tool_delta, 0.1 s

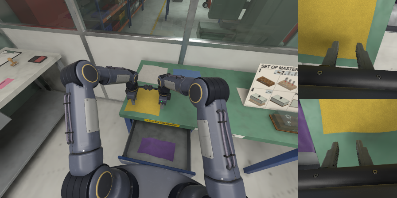R 90 677 511, 0 100 1, 18 -1 98, 33. L -101 677 547, 1 100 1, -18 1 -98, 33. Base. Head 10 50. Camera 1586, 0 77 64, 100 0 0

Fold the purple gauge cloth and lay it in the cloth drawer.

R481465503501500500500 L518534503500500500500 B500500500
